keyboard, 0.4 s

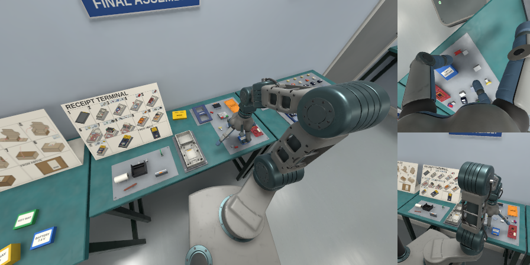R 201 604 427, -1 100 0, -52 0 86, 71, tips 0 -45 158, 123 0 139, 0 44 157, -123 0 139. Base. Camera 676, 0 81 59, 100 0 0

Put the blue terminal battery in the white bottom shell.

> d38 f2 w7 e5 x21 thumb 0 11 0 index 1 0 1 middle 0 -9 0 ring -1 0 1
